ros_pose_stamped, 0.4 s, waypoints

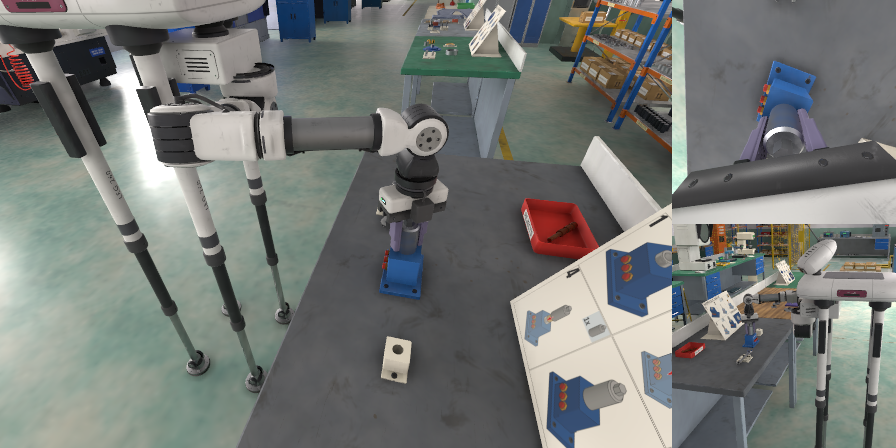R 650 -261 94, 0 0 -100, 86 51 0, 39. Base. Camera 636 -769 520, -19 77 -61, 97 22 -3
pose: {position: {x: 0.6504, y: -0.2606, z: 0.0938}, orientation: {x: 0.494, y: 0.869, z: 0.002, w: 0.000}}
gripper: {position: 0.0388}
base: {forward: 0.0000, left: 0.0000, turn_left: 0.000}

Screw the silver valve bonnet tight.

pose: {position: {x: 0.6498, y: -0.2613, z: 0.0938}, orientation: {x: 0.777, y: 0.630, z: 0.002, w: 0.001}}
gripper: {position: 0.0290}
base: {forward: 0.0000, left: -0.0001, turn_left: 0.000}
